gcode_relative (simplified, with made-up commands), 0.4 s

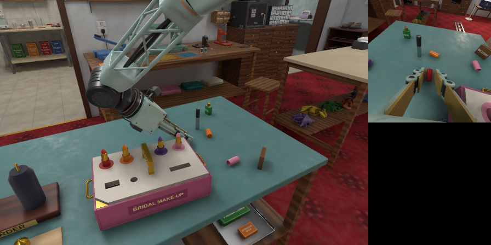R 820 427 30, 3 -71 -70, -100 -4 0, 34. Camera 228 739 478, 76 -41 -50, -47 -88 0

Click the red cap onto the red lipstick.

G91 G1 X0.2 Y-0.1 Z-0.5 A0.1 B-0.3 C0.4 S12.7
